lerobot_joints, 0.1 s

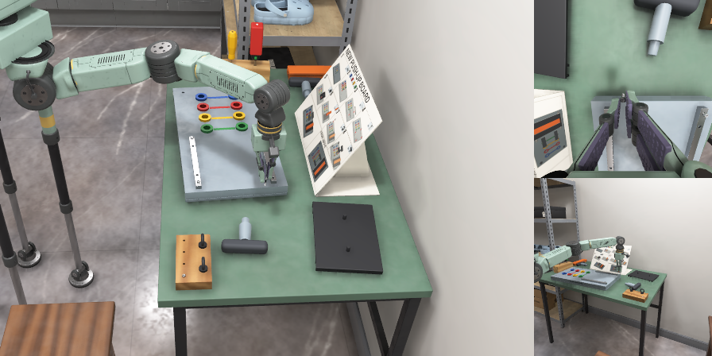R joints -36 101 91 53 80 96 38, 882 106 110, 0 0 -100, -83 -56 0, 8. Torso joints 606. Base. Camera 1365 -1124 1197, -28 71 -64, 91 41 6
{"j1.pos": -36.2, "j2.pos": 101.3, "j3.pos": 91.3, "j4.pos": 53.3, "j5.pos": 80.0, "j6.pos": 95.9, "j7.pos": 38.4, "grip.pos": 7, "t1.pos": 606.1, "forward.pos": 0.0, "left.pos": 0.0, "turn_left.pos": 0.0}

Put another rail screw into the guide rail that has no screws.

{"j1.pos": -39.0, "j2.pos": 100.6, "j3.pos": 91.9, "j4.pos": 50.5, "j5.pos": 80.8, "j6.pos": 95.5, "j7.pos": 44.1, "grip.pos": 5, "t1.pos": 606.1, "forward.pos": 0.2, "left.pos": -0.1, "turn_left.pos": 0.0}
